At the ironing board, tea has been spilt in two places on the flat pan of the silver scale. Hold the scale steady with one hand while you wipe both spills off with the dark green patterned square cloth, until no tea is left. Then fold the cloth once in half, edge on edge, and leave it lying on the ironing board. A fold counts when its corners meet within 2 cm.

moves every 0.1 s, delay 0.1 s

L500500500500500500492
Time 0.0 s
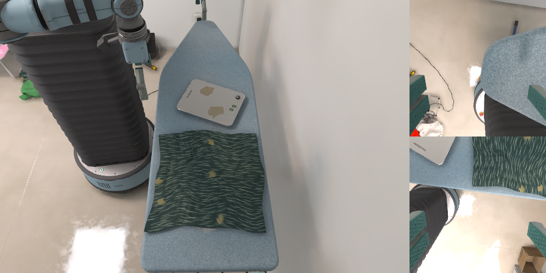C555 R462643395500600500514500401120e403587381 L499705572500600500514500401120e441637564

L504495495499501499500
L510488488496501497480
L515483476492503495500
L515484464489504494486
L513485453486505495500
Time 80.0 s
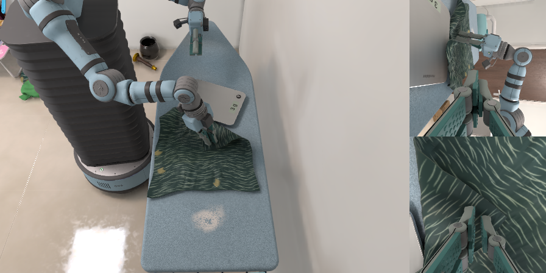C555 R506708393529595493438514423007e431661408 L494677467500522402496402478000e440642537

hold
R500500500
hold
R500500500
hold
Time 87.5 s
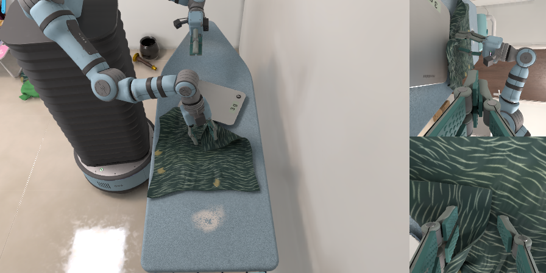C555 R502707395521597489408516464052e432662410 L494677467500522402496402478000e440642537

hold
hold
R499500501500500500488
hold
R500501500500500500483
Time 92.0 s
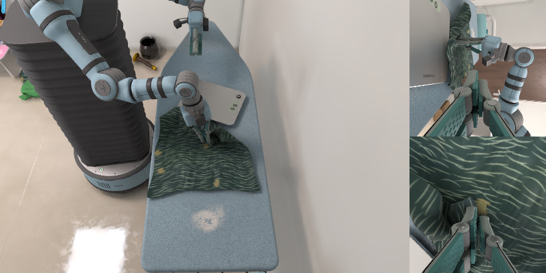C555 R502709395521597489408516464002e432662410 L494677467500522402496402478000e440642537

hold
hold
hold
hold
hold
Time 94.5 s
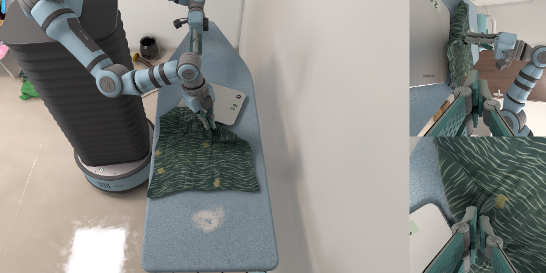C555 R506696402524596489424512436002e435660412 L494677467500522402496402478000e440642537

R515488519496482500500
R514490519496482500500
R514492519496482500500
R514494519496483499500
R514497519496483498500
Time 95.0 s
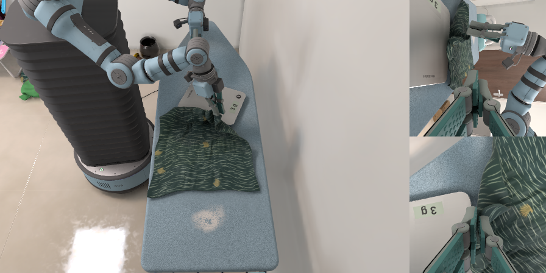C555 R514691411527596490448506415002e442658420 L494677467500522402496402478000e440642537

R513501519496482497500
R513504520497482497500
R513506520497482497500
R513507520497482496500
R513508519497483496500
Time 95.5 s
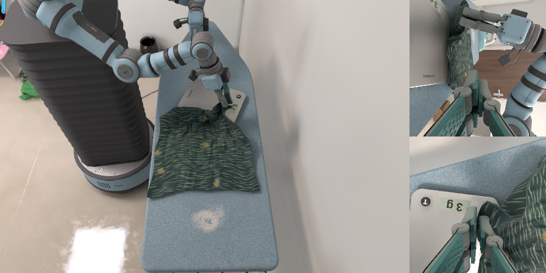C555 R521692421534594494478501403002e445659427 L494677467500522402496403478000e440642537

R511510518498485496500
R510511516499487497500
R508512513500489497500
R506511511500491497500
R503507506501495498500
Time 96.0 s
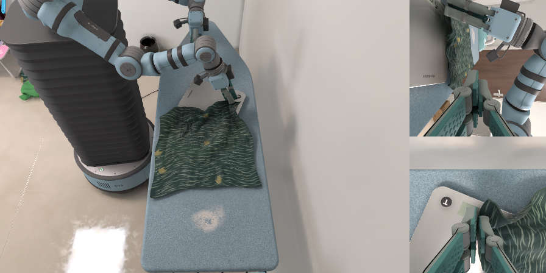C555 R526698430540592500502499400002e445660432 L494677467500522402496402478000e440642537

hold
hold
hold
R505500501500501499500
R511501501500501497500
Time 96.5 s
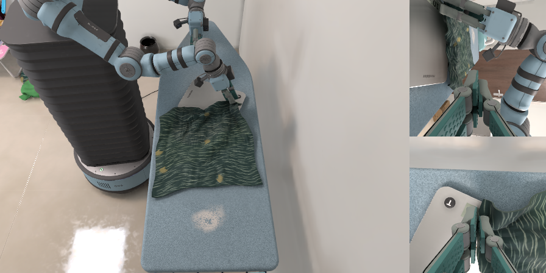C555 R527699431541591502505500400002e445661432 L494677467500522402496402478000e440642537

R515501501500501496500
R517500500500502495500
R517501500500502495500
R517501500500502495500
R515502500500503495500
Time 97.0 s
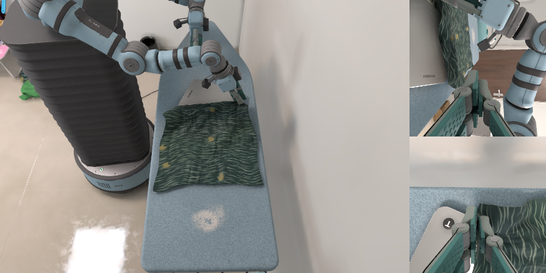C555 R535700431547588501502500400002e448657434 L494677467500522402496403478000e440642537

R514502499499504495500
R512502499499504496500
R510501499500503497500
R506501499500502498500
hold
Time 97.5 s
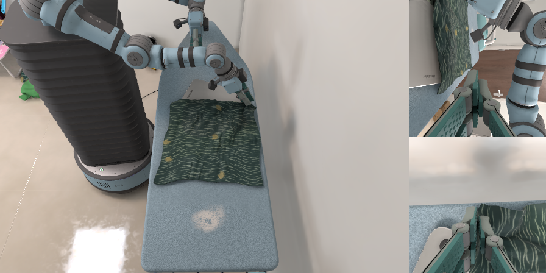C555 R541702431552585498497500400002e451653437 L494677467500522402496402478000e440642537

hold
hold
R500499501500500500517
R500498500500500500540
R500498500500500500540
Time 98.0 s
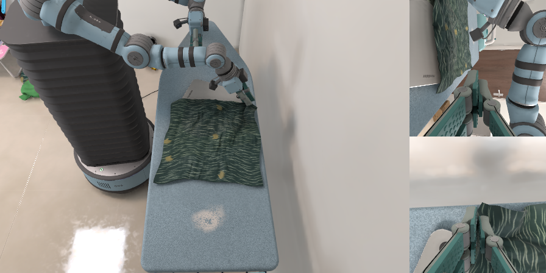C555 R541701431553585498496500400005e451653437 L494677467500522402496402478000e440642537

R500496500500500500540
R498488500500500500529
R494479500500500500511
R488475500501500502500
R483476500501501506492
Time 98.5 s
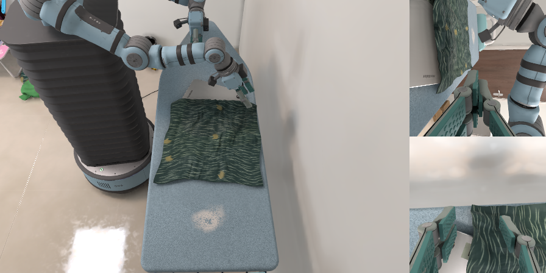C555 R540695431553585498496500400058e450654436 L494677467500522402496402478000e440642537

R474484500502502512500
R467491500504502516488
R464496500505503519500
R463498499504503519495
R465503499503502516500
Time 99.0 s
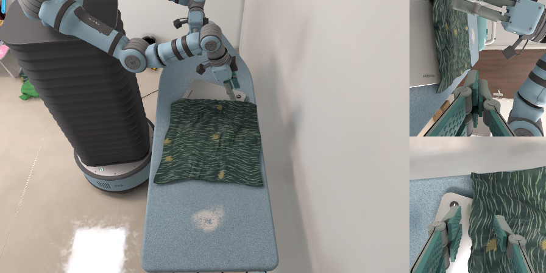C555 R525689430532595501492504400041e450654434 L494677467500522402496402478000e440642537

R466508500503501512500
R471511500502501507500
R477512500
R486508500
R494504500500500501497
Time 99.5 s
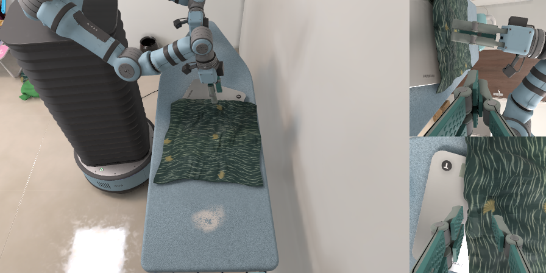C555 R511693430519598503490505401038e445660430 L494677467500522402496402478000e440642537

hold
hold
hold
hold
R501506500500500502500
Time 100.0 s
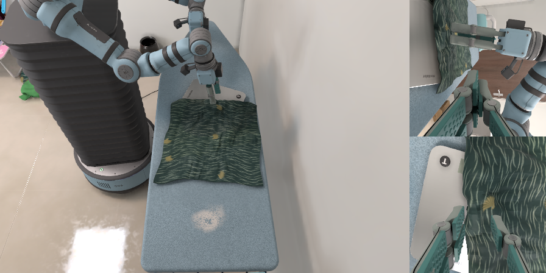C555 R510694430519598503490505401035e444661429 L494677467500522402496402478000e440642537

R503512501500501504500
R505517502499502505497
R506518503499502505496
R505518502499501504500
R504515502499501503500
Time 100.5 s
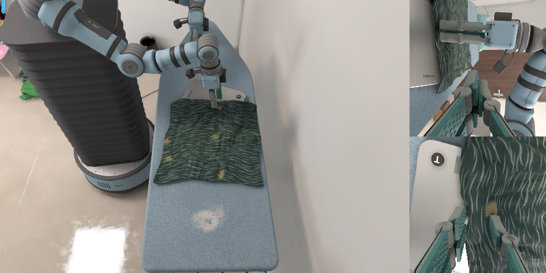C555 R512702431510599502487503401031e448657434 L495677467500522402496402478000e440642537

R502509501
R501502500500501500500
R500500500
R500500500500500500500
hold
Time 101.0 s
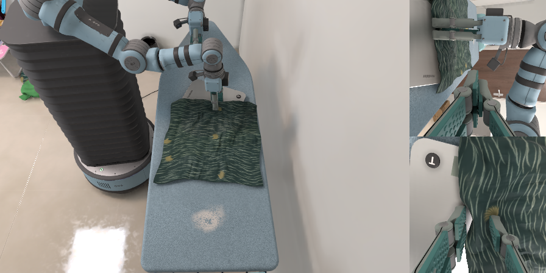C555 R513704431509600502486503401031e449656435 L494677467500522402496402478000e440642537

hold
hold
R499501500
hold
R499502500
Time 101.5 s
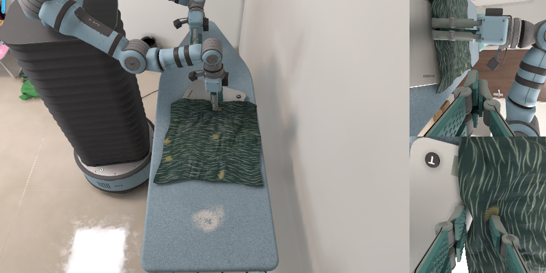C555 R513705431509600502486503401031e449656435 L494677467500522402496402478000e440642537

R500502500500500500490
hold
R500502500501500500490
R500502500502500499490
R500503500502500499490
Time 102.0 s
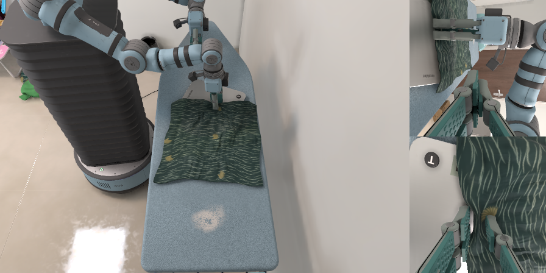C555 R513705431509600502486503401018e449656435 L494677467500522402496402478000e440642537

R500503500501500500494
R500502500500500500495
hold
hold
hold
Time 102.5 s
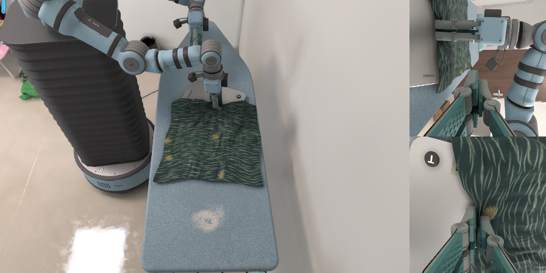C555 R513705431509600503486504401004e448657434 L494677467500522402496402478000e440642537

R500495496
R500489492
R499485487
R498484483499500500500
R496487477498499499500
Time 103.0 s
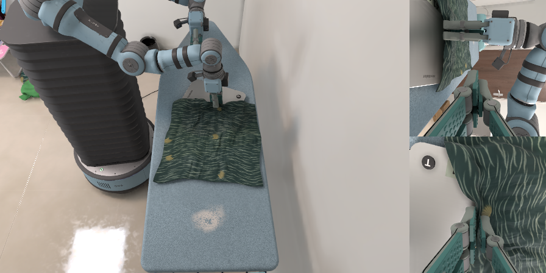C555 R513701427510599503486504401004e448656432 L494677467500522402496402478000e440642537

R496492472498499498500
R495496468497499498500
R496498467497499498500
R496499466498498497500
R495500466499498497500
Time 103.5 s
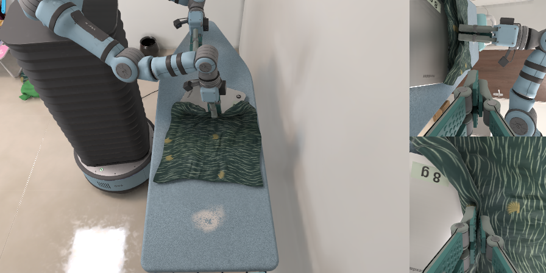C555 R511698412513599499488501401004e446654423 L494677467500522402496402478000e440642537

R495500466499498496500
R495501465499497496500
R496502467499497496500
R496502468499498496500
R496502469499499496500
